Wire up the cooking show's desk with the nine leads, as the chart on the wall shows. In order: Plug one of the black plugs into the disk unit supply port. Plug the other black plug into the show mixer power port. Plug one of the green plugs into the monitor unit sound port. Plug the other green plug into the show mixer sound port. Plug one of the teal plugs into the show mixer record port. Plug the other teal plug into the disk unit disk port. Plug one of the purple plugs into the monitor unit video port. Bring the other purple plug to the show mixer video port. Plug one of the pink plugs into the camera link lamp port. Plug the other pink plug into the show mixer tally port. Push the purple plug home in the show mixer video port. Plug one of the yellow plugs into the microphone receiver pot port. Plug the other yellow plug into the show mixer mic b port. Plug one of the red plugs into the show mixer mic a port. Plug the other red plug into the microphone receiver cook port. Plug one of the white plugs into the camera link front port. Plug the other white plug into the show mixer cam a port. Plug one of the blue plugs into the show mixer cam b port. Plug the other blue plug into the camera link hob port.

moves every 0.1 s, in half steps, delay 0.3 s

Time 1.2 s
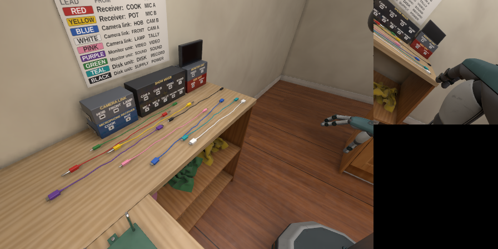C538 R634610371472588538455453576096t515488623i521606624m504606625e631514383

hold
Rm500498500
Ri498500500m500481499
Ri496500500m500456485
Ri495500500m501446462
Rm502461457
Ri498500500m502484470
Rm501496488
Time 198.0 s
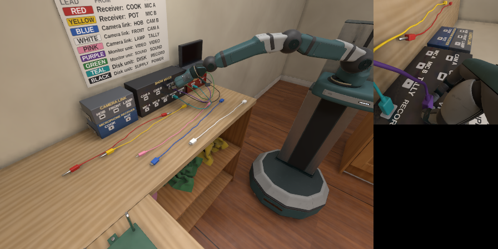C538 R476608470445562557427499431006t516532624i516562625m506545563e608547458

R491498510t502529487i505472487
R492498512i503471486
R492500512500502500500t502529488i503470486m500500499
R491504516
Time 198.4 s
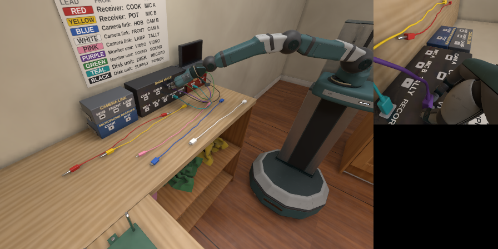C538 R475608470445561557427499431005t517533624i518561625m506545563e608549458

R490504519
R487506520
R488508518
R492506512
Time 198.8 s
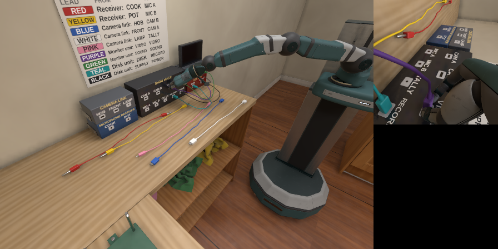C538 R475608470446562557427499432005t517533624i516561625m506545563e607550458

R492504512
R493502509
R498502505
R505502502
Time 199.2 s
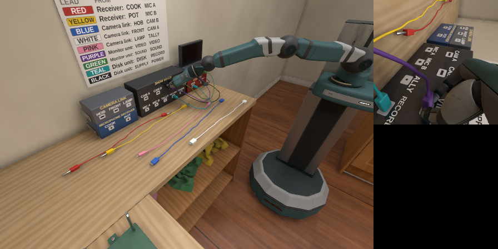C538 R473608471446562557427499432005t517533624i516561625m506545563e607553459

R506502500
R504502500500500500500
hold
hold
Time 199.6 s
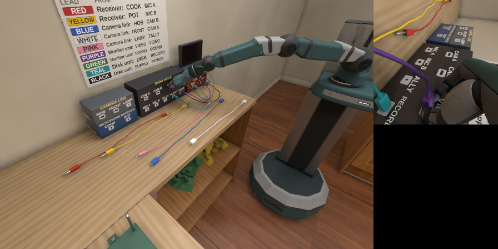C538 R474608471445561557427499432005t516533624i515561625m506545563e607551459

R500502504
R497502510
R495500515500502500500
R493498516
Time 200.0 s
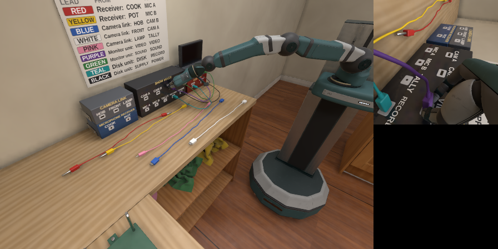C538 R474608471445561557427498432004t516533624i515562625m506545563e607550459

R494500517500502500500
R494502522
R494504524
R494508522
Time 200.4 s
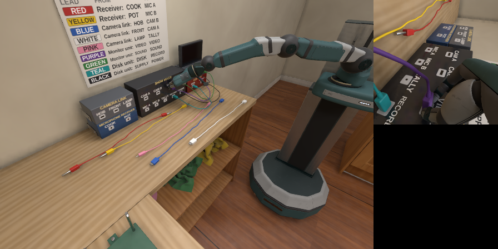C538 R473608471446562557427499432004t516533624i516561625m506545563e607552459

R491510521
R488508520
R488506518
R488504520
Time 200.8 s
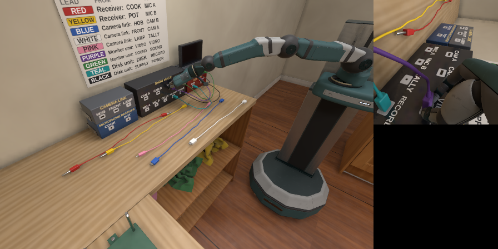C538 R473608471445561557427499432004t517533624i516561625m506545563e607553459

R491500521
R493500520
R501502513
R505504502500500500500
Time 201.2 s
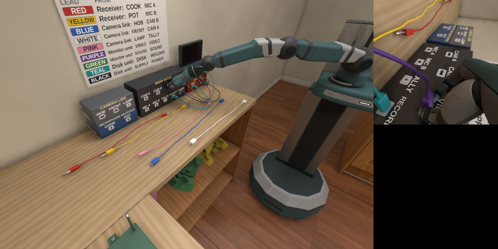C538 R473608471446562557427499432005t517532624i516560625m506545563e607555459

R506504500500500500500
hold
R503502503
R503500501500500500500
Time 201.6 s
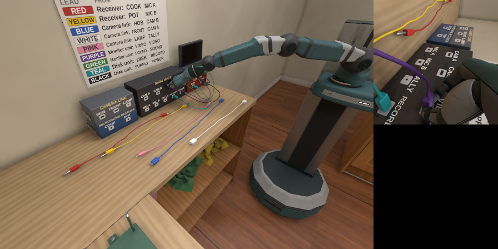C538 R474608471446562557427499432005t516533624i515561625m506545563e607551459

hold
hold
Rt502521492i504478491
Rt501506498i501493498
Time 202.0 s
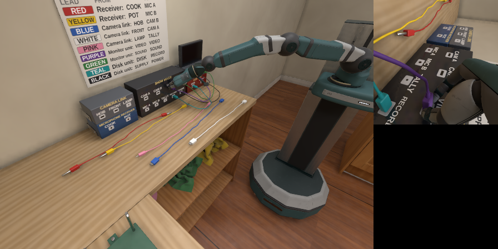C538 R474608471445561557427498432005t515533624i515561625m506545563e607550459

R503500501t500499500i500501500
R503500501t500497500i500503500
Rt500494500i500505500m500500501
Rt500492500i500507500m500500502
Rt500495500i500505500m500499507
Ri500501500m500500506
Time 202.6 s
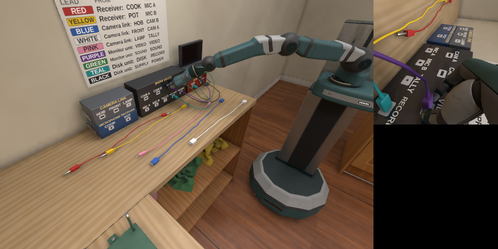C538 R474608471445561557427499431008t515531624i515564626m506545563e607550458

R503496497m500500506
R518484485500498500500m500500502
R533468468500496500500m500500502
R552458452500494500500m500500502
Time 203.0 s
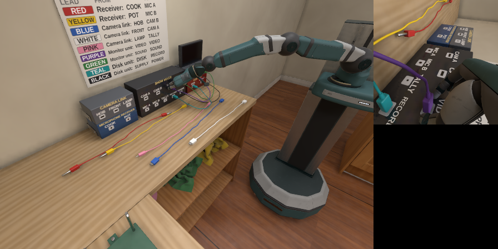C538 R474608471445561557427499431017t515524624i515570625m506544568e607550458

R560460444499492498500
R556476450499494498500m500500502
R542492464499496498500
R521500483m500500502
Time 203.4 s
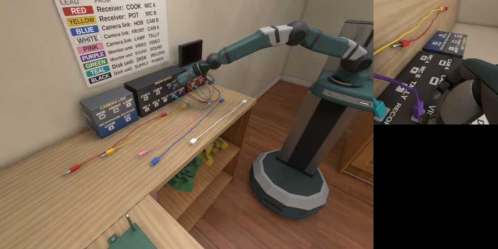C538 R481602465443561555429498429017t515524624i515569625m507544572e612536456

R506500493
R499500498500500500500
R500500500
hold
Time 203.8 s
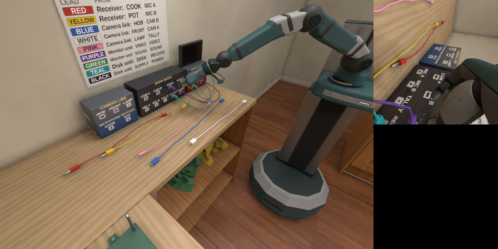C538 R490599457442561553432498427017t515524624i515569625m507544574e617525453

hold
B504500500
B511500500
B519500500
B526500500
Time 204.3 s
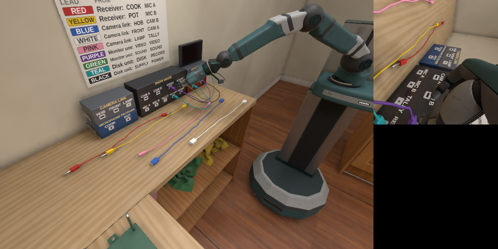C538 R490599457442561553432498427017t515524624i515569625m507544574e617525453

B533500501
B540500501
B546500501
B552500500
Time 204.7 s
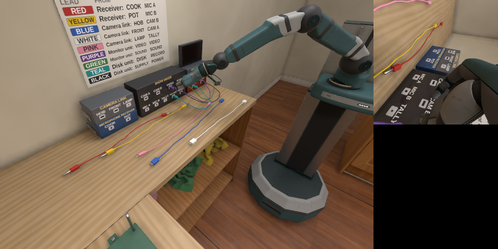C538 R484599450442562553432498427017t515524624i515569625m507544574e612525448

B557500501
B561500501
B565500501
B568500500
